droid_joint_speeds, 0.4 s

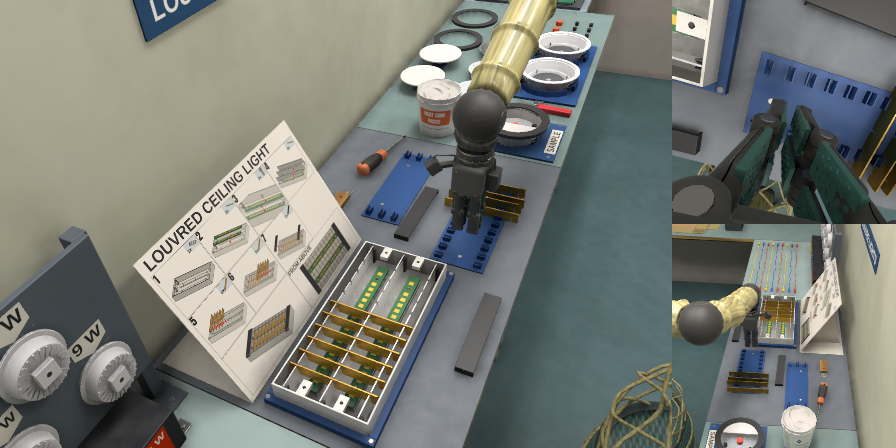R joints 106 39 62 121 91 67 -94, 610 -89 86, 1 1 -100, -12 -99 -1, 8. Torso joints 606. Camera 515 742 812, 31 -69 -66, -94 -34 -8

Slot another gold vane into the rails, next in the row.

[0.12, 0.45, -0.17, 0.25, -0.10, 0.02, -0.19, 0.92, -0.001]
